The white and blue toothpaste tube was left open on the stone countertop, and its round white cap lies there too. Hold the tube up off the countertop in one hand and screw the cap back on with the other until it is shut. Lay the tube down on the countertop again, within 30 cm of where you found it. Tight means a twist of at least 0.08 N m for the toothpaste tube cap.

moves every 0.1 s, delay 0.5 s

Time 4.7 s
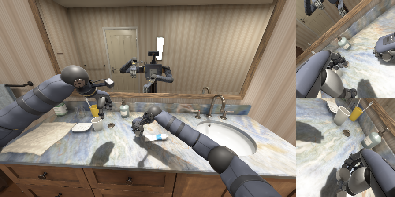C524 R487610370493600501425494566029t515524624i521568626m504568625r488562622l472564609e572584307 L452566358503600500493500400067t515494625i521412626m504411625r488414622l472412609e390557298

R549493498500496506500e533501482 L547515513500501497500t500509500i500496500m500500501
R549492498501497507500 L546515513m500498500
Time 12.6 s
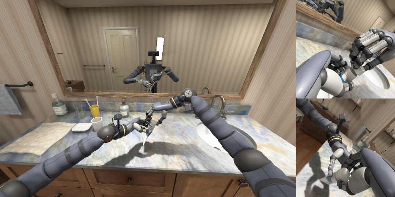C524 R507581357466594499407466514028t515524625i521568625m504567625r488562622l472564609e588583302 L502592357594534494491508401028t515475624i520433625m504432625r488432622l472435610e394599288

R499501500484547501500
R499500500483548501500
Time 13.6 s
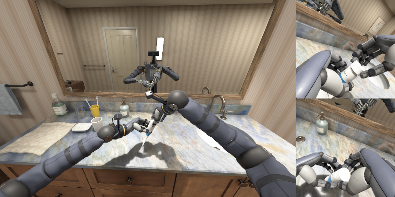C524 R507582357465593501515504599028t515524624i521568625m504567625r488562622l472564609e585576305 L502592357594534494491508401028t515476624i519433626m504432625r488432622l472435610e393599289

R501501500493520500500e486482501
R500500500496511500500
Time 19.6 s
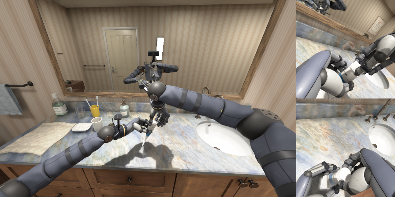C524 R506582357465594501573527562028t512525624i521568626m504569626r488564622l472566609e578546307 L503592357594534494491508401028t516476624i520433625m504433625r487432621l472435610e394599288

R501500499
Rt510513498 Lt502469489i500523491
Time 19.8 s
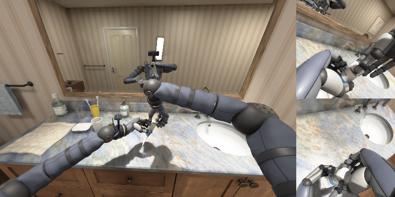C524 R506582357466594501585531543028t512525624i521568626m504569626r488564622l472566609e571539307 L503592357594534494491508401027t516476624i520434625m504433625r487432621l472435610e393599288

hold
R501500500498503500500e498496499
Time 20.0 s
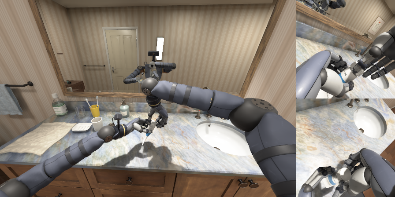C524 R506582357466594501589532533028t511525624i522568626m504569626r488564622l472566609e569537307 L503592357594534494491508401027t516476624i520434625m504433625r487432621l472435610e394599289

R501500500497506501500e495494499
R501500500496509500500e492493499
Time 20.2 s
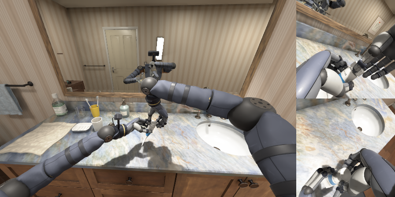C524 R506582357466594501589532533028t511525624i522567625m504569626r488564622l472566609e569537307 L503592357594534494491508401027t516476624i520434625m504433625r487432622l472435610e393599289

R501500501496511500500
R501500501496511500500
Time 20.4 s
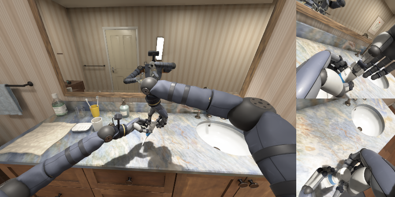C524 R506582357466594501589532533028t512525624i522568625m504569626r488564622l472566609e569537307 L503592357594534494491508401027t516476624i522434625m504433625r487432622l472435610e393599289

R501500500497508500500 Lt501470490
R501500501498505500500t509513497i499494498m500499499
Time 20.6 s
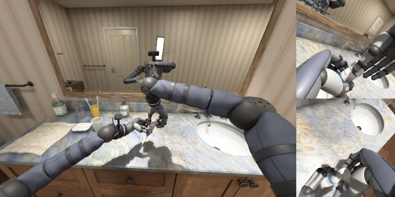C524 R506582357465594500590533529029t513524624i522568625m504568625r488564622l472566609e568536307 L502592357594534494491508401027t516475624i522434625m504433625r487432622l472435610e393599289

hold
hold
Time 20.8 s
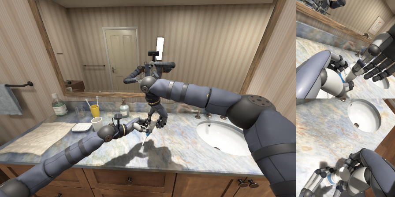C524 R506582357465594500592534521028t513524624i521568625m504567625r488564622l472566609e566535307 L502592358594534494491507401027t516475624i522433625m504433625r487432622l472435610e393599289

hold
R500500500500500500500
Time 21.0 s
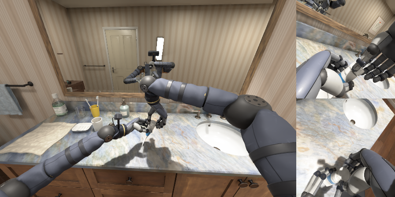C524 R507582357465594500593535515028t512524624i522568625m504566625r488564622l472566609e565535307 L502592358594534494491507401027t516475624i522433625m504433625r487432622l472435610e394599289

hold
hold
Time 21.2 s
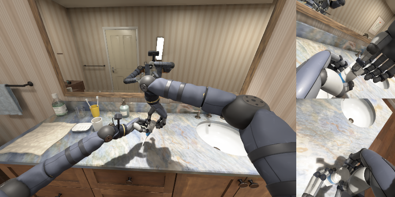C524 R506582357465594499593535512028t512524624i522568625m504566625r488564622l472566609e564535307 L502592358594534494491507401027t516475624i522433625m504433625r487432622l472435610e394599289

hold
Rt507510498i499494499m500499500
Rt502503500i500498500
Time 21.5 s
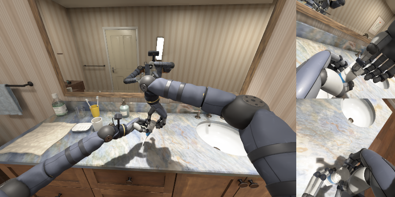C524 R506582357465594499593535513028t513525624i522569625m504567625r488564622l472566609e564535307 L502592358594534494491507401027t516475624i522433625m504433625r487432622l472435610e394599289

Rt500499500i500501500m500501500r500501500l500501500 Lt500470490
Rt501498500i500502500m500502500r500503500l500503500
Rt502497500i500504500m500504500r500504500l500504500
Rt502497500i500505500m500505500r500505500l500505500
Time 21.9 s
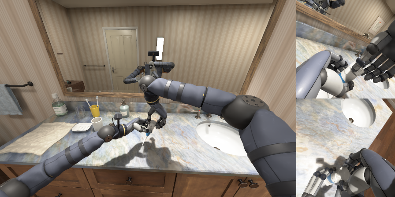C524 R506582357465594499593535513028t513525624i522569625m504567625r488564622l472566609e564535307 L502592358594534494491507401027t516475624i522433625m504433625r487432622l472435610e393599289

Rt503494500i500506500m500507500r500511500l500511500
Rt503495499i499503500
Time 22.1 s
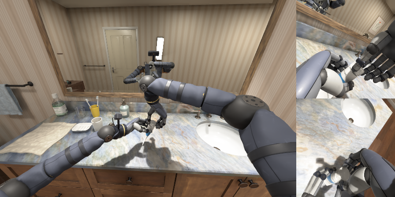C524 R506582357465594499593535513029t512524624i522569625m504567625r488564622l472566609e564535307 L502592358594534494491507401027t516475624i522434625m504433625r487432622l472435610e393599289

Rt502498500m500504501
Ri500501500
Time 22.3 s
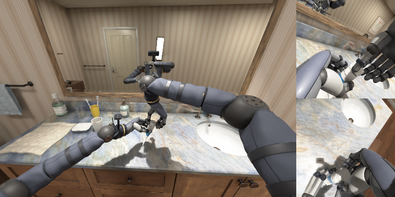C524 R506582357465594499593535513032t511522624i522570625m504568625r488565622l472567609e564535307 L502592358594534494491507401027t516476624i522434625m504433625r487432622l472435610e393599288

R501497499t500497500i500505500m500505500r500504500l500504500
R506487499t500489500i500513501m500513500r500512500l501510500e503486495
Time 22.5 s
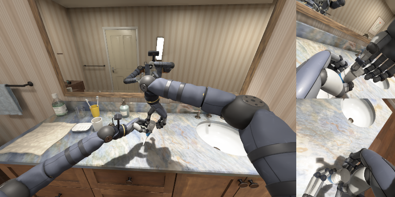C524 R506582357465594499593535512037t512520624i522573625m504571625r488568622l472570609e564535307 L502592357594534494491508401027t515476624i522435625m504433625r487432622l472435610e393599288

R514477500501498500500t500484500i500517501m500517500r500517500l501513498e509478491 L501500500500500501500t503468489m500506498
R521474498502491499500i500512500 L504502500501500504500
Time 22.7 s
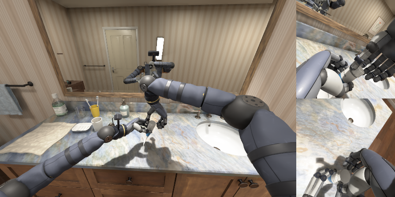C524 R507582357465594499593535512045t514516624i521576625m504575625r488577622l472578609e564535307 L502592357594534494491508401027t514476624i522435624m504433625r487432622l472435610e393599288

R527480496503485498500r500506499l500506498 L509505502502500507500
R531489495503483497500e532485486 L513510507502500511500
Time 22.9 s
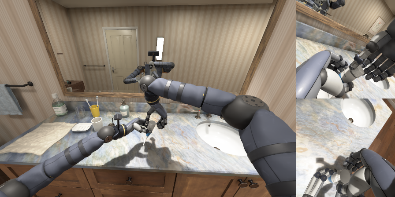C524 R506582357465594499593535512046t515516624i521576625m504577626r488577622l472579609e564535307 L502592357594534494491508401027t514476624i522435624m504433625r487432622l472435610e393599288

R532497494503482497500e534486484 L516513512502500515500
R532500493503482497500e537494484 L518516517503499516500
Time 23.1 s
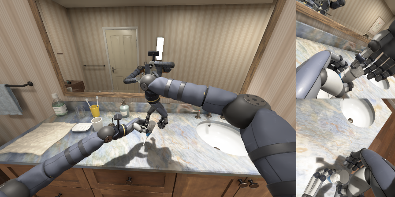C524 R508579357465594499593535513062t514509624i521586626m504585626r487586622l473588609e566530305 L502592357594534494491508401027t514476624i522436624m504433624r487432622l472435610e394599288

R532502493503482497500e537501485 L519518520504498517500
R532502493503482497500e537503484 L519520522504498517500
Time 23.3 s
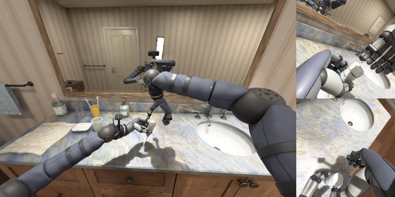C524 R512575357466594499592534518077t514502624i521593626m504593626r487594622l474590609e569529305 L503592358593536495491508401027t514476624i522436624m504433625r487432622l472435610e394599289

R532502493503482497500 L518520523504498517500
R532503493503482498500 L516521521504498517500t504468489r501505499
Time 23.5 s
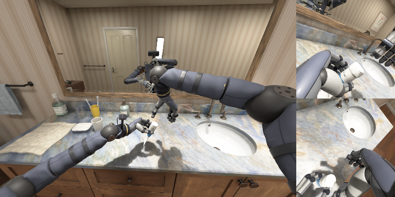C524 R519572356468595497590531531080t515500624i521594625m504594626r487595622l473593608e575526302 L505595359590544495490509401027t514476624i522436624m504433625r487432622l472435610e397599292

R532503492503482498500 L515521518504497517500
R531502492503483497500 L514520512503497517500
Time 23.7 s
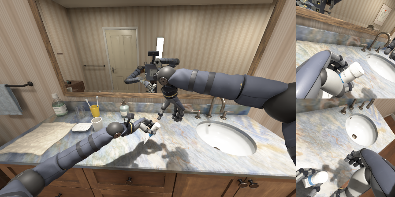C524 R527572354472596494584528547080t514499624i521594625m504594626r487595621l473595607e587525297 L510600364582557497490510401027t514476624i522436624m504433625r487432622l472435610e405597298

R529502493503484497500 L513519506503497518500
R525502494503486498500 L511519502502498518500
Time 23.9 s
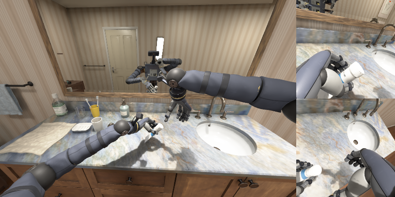C524 R533573353474596493579525556080t515499624i521594625m504595626r487595621l473595607e591525295 L513604368576565499490511401027t514476624i522436624m504433625r487432622l472435610e408596301

R521502495502488498500 L509518500502499517500
R517501496502491499500 L507516499502499516500
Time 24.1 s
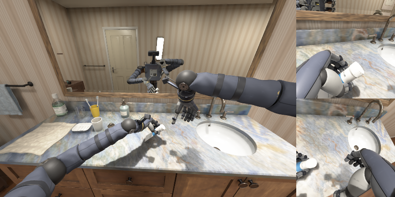C524 R540573351476597492571523567080t515499624i521594625m504595626r487595621l473595607e599527291 L516609372567574502489513401027t514476624i522436624m504433625r488432622l472435610e414595304

R512501497501494499500 L506514499501499515500e520491507
R507500498 L505512500501500513500e517491506
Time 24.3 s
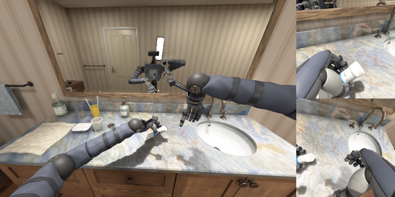C524 R548574349480598492560519578080t515499624i521594625m504595626r487595621l473595607e609530284 L519615376554584506490514402027t515476624i522436624m504434624r488433622l472435610e423593308

L504510500501500510500
R499500500500500500500 L503507499500500507500
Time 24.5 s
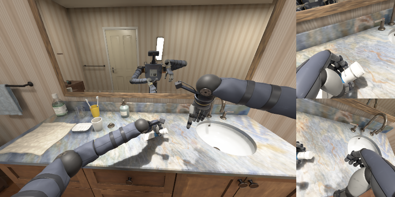C524 R553575348482598492553517583080t515499624i521594625m504595626r487595621l473595607e612532282 L521618376545589508489514402027t515476624i522436624m504434624r488433622l472435610e426592310

R499500500 L502505499500500505500
Lt504468489i498521492l500501499
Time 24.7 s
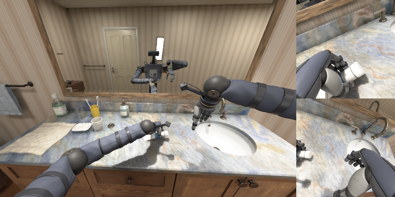C524 R557575347484598492547515587080t515499624i521594625m504595626r487595621l473595607e616533279 L522622376534594509488514402026t515476624i522436624m504434624r488433622l472435610e431591311

hold
hold
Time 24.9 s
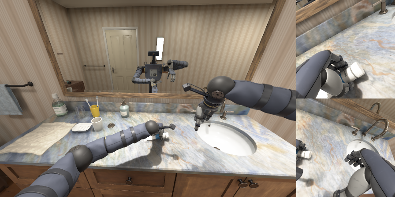C524 R558575347484598492545515588080t515499624i521594625m504595626r487595621l473595607e617534278 L523625376524597510487513402026t515476624i522436624m504434624r488433622l472435610e435589312

L500500500500500500500t502475492i499516494m500504499r500503499l500501500
Lt500491499i500506499m500501500r500501500l500500501
